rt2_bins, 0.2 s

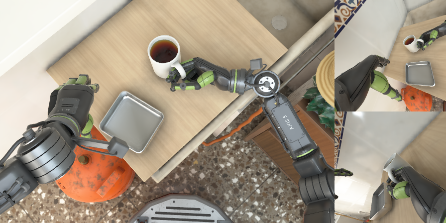R 520 66 98, -53 84 -4, 84 52 -17, 0, tips 17 48 121, 23 67 125, 5 48 125, -10 42 55, -22 41 52. L 413 240 234, 0 0 -100, -100 0 0, 96, tips 15 12 123, 21 -106 124, 4 -106 125, -13 -107 122, -28 -104 102. Camera 266 81 961, 21 0 -98, 5 -100 1

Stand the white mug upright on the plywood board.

0 128 128 130 121 144 127 255 128 128 128 128 127 128 128 128 128 128 128 129 128 128 129 128 128 128 128 128 128 0 128 128 128 128 128 128 128 128 128 128 128 128 128 128 128
